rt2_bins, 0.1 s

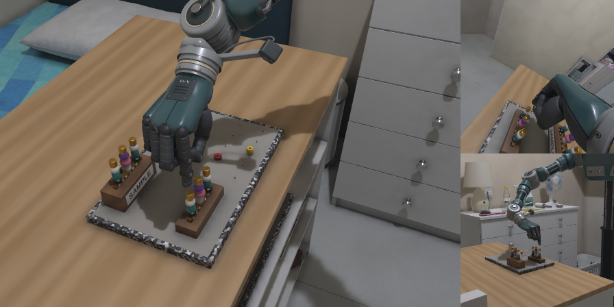R 532 32 118, -14 34 -93, -1 94 34, 0, tips 22 45 82, 17 51 125, 6 43 75, -10 40 67, -23 38 62. Base. Camera 276 401 571, 33 -66 -68, -90 -45 -1

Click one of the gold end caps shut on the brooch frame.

0 128 128 126 128 128 128 255 128 128 128 128 128 128 128 128 128 128 128 128 128 128 128 128 128 128
